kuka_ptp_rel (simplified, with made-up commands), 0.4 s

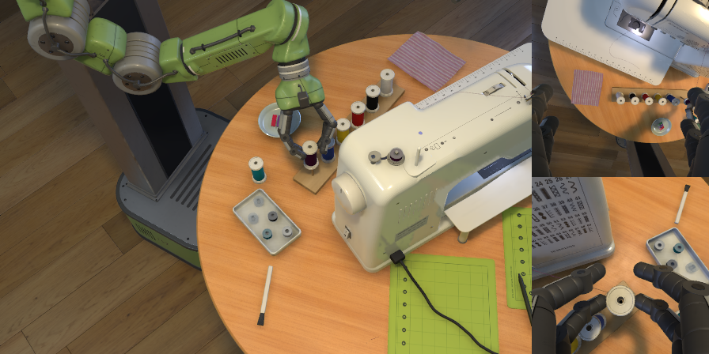R joints -34 -7 35 82 99 123 -64, 517 -93 140, 43 -44 -78, -71 -70 0, 26, tips 18 -21 146, 18 21 146, -18 21 146, -18 -21 147. L joints 4 54 52 14 121 154 -162, 673 211 412, 8 -10 -99, -10 -99 9, 126, tips 18 74 147, 18 -74 147, -18 -74 147, -18 74 147. Torso joints 761. Camera 911 -665 1234, -35 37 -86, 84 52 -11

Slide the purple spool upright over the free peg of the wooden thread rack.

R: PTP_REL {A1 0.10, A2 0.19, A3 -0.82, A4 -0.26, A5 0.81, A6 -1.19, A7 1.19}
R: GRIP(26.9)
